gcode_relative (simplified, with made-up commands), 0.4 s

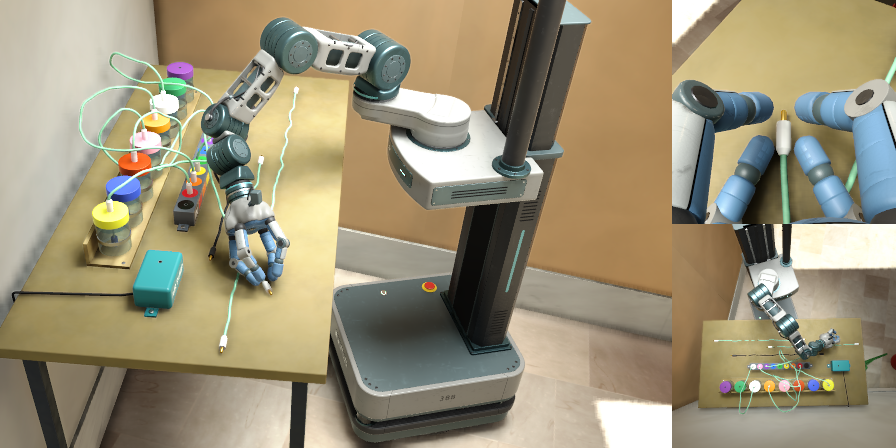R 540 330 38, -17 78 -60, 78 -27 -57, 30, tips 0 -24 158, 24 0 157, 0 25 158, -25 0 158. Base. Camera 734 1453 1049, -23 -76 -61, -97 24 6

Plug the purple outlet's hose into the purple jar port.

G91 G1 X-0.6 Y2.6 Z-11.8 A0.0 B0.0 C0.0 S30.2
